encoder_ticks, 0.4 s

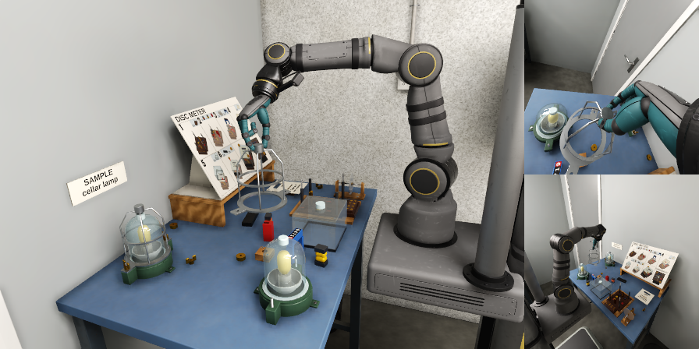R joints 15 4 27 88 35 71 -42, 425 195 328, -22 17 -96, 60 80 0, 10, tips 13 23 104, 14 54 106, 6 37 53. Torso joints 538. Base. Camera 89 897 532, 40 -85 -33, -91 -40 -6
2214,2089,2357,3051,2447,2852,1567,10,13,23,104,14,54,106,6,37,53,538,0,0,2048

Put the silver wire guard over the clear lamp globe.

2144,2083,2422,3070,2467,2890,1495,0,14,35,101,15,44,103,6,37,53,538,0,0,2048
